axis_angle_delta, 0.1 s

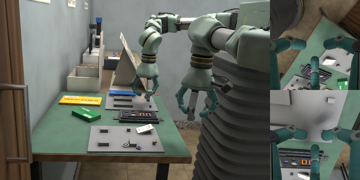R 456 -110 910, 0 0 -100, -91 42 0, 29, tips 0 -25 133, 18 11 133, -18 11 133. L 359 214 965, 0 0 -100, 47 88 0, 36, tips 0 26 133, 22 -13 133, -22 -13 133. Base. Camera 599 846 1235, -10 -95 -29, -99 8 7

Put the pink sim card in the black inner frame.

right position: -0.7 -2.6 -0.2; rotation: 0.00 0.00 1.00 21.0; gripper: 2.6; thumb: 0.0 0.4 0.0; index: 0.0 0.0 0.0; middle: 0.0 0.0 0.0
left position: 0.0 0.0 0.0; gripper: 3.6; thumb: 0.0 0.1 0.0; index: 0.0 0.1 0.0; middle: -0.1 0.0 0.0
base: 0.0 0.0 0.0
